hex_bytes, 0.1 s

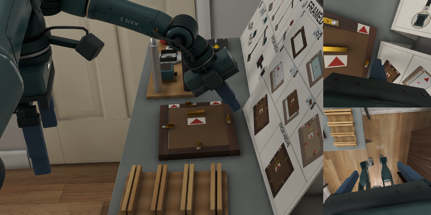R -190 362 612, 0 100 0, 11 0 -99, 110. L 112 568 1053, 50 86 0, 86 -50 -1, 0. Base. Camera 1415, -4 47 88, 100 9 0

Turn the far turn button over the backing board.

8008008008008008000008027E2823800800800FFF800800800
